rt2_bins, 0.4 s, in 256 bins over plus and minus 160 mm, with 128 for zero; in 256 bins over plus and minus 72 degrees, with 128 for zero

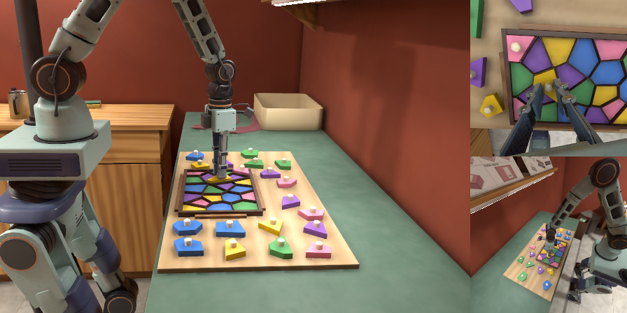R 413 103 57, 0 0 -100, 31 -95 0, 23. Base. Camera 386 -1007 477, 6 94 -32, 100 -6 2

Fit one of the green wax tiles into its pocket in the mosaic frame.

0 148 153 154 128 128 135 192 128 128 128
